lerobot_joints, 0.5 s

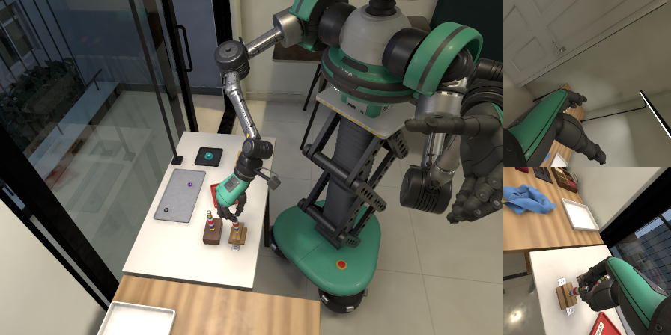R joints 76 19 -97 86 41 -72 86, 528 4 114, -5 1 -100, 99 -12 -5, 2, tips 13 38 123, 25 54 126, 6 56 125, -9 40 59, -21 40 53. L joints 44 23 24 130 15 -94 105, 477 416 612, 95 -30 6, -30 -90 31, 96, tips 15 12 123, 21 -106 124, 4 -106 125, -13 -107 122, -28 -104 102. Torso joints 349. Camera 821 504 912, -41 -56 -72, -78 62 -4
{"right_j1.pos": 76.3, "right_j2.pos": 19.1, "right_j3.pos": -96.7, "right_j4.pos": 86.2, "right_j5.pos": 41.0, "right_j6.pos": -71.9, "right_j7.pos": 85.8, "right_grip.pos": 2, "right_thumb_x.pos": 13.4, "right_thumb_y.pos": 38.4, "right_thumb_z.pos": 123.4, "right_index_x.pos": 24.8, "right_index_y.pos": 54.4, "right_index_z.pos": 125.6, "right_middle_x.pos": 5.8, "right_middle_y.pos": 55.9, "right_middle_z.pos": 125.0, "right_ring_x.pos": -9.5, "right_ring_y.pos": 40.4, "right_ring_z.pos": 58.7, "right_little_x.pos": -21.3, "right_little_y.pos": 40.0, "right_little_z.pos": 53.5, "left_j1.pos": 43.8, "left_j2.pos": 22.8, "left_j3.pos": 24.0, "left_j4.pos": 129.5, "left_j5.pos": 14.6, "left_j6.pos": -94.2, "left_j7.pos": 105.3, "left_grip.pos": 100, "left_thumb_x.pos": 15.0, "left_thumb_y.pos": 12.0, "left_thumb_z.pos": 123.1, "left_index_x.pos": 21.1, "left_index_y.pos": -105.6, "left_index_z.pos": 124.2, "left_middle_x.pos": 4.0, "left_middle_y.pos": -106.2, "left_middle_z.pos": 125.3, "left_ring_x.pos": -12.6, "left_ring_y.pos": -106.9, "left_ring_z.pos": 121.5, "left_little_x.pos": -28.1, "left_little_y.pos": -104.4, "left_little_z.pos": 102.2, "t1.pos": 349.5}

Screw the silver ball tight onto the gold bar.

{"right_j1.pos": 73.5, "right_j2.pos": 7.4, "right_j3.pos": -92.1, "right_j4.pos": 72.7, "right_j5.pos": 42.3, "right_j6.pos": -92.6, "right_j7.pos": 111.5, "right_grip.pos": 0, "right_thumb_x.pos": 17.6, "right_thumb_y.pos": 55.2, "right_thumb_z.pos": 116.8, "right_index_x.pos": 21.8, "right_index_y.pos": 44.7, "right_index_z.pos": 121.9, "right_middle_x.pos": 5.5, "right_middle_y.pos": 47.8, "right_middle_z.pos": 121.2, "right_ring_x.pos": -10.5, "right_ring_y.pos": 41.9, "right_ring_z.pos": 56.7, "right_little_x.pos": -21.4, "right_little_y.pos": 41.6, "right_little_z.pos": 50.7, "left_j1.pos": 43.9, "left_j2.pos": 22.9, "left_j3.pos": 24.0, "left_j4.pos": 129.5, "left_j5.pos": 14.6, "left_j6.pos": -94.3, "left_j7.pos": 105.3, "left_grip.pos": 100, "left_thumb_x.pos": 15.0, "left_thumb_y.pos": 12.0, "left_thumb_z.pos": 123.1, "left_index_x.pos": 21.1, "left_index_y.pos": -105.6, "left_index_z.pos": 124.2, "left_middle_x.pos": 4.0, "left_middle_y.pos": -106.2, "left_middle_z.pos": 125.3, "left_ring_x.pos": -12.6, "left_ring_y.pos": -106.9, "left_ring_z.pos": 121.5, "left_little_x.pos": -28.2, "left_little_y.pos": -104.4, "left_little_z.pos": 102.2, "t1.pos": 349.0}
